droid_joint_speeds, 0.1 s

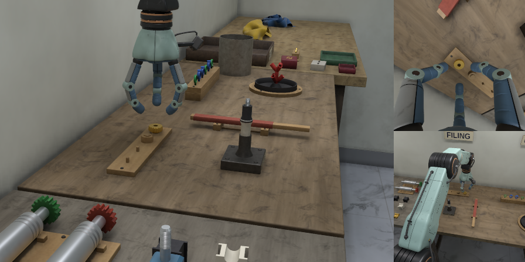R joints 32 50 59 6 63 -114, 534 -340 869, 0 1 -100, 17 99 1, 50, tips 0 -33 147, 28 17 147, -28 17 146. Torso joints 240. Camera 643 634 1168, -18 -92 -34, -98 18 4

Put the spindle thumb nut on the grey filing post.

[0.00, 0.07, 0.10, 0.01, -0.17, -0.01, 0.72, 0.000, 0.000, 0.000, 0.000, 0.000, 0.000, 0.000, 0.000, 0.000, 0.000]
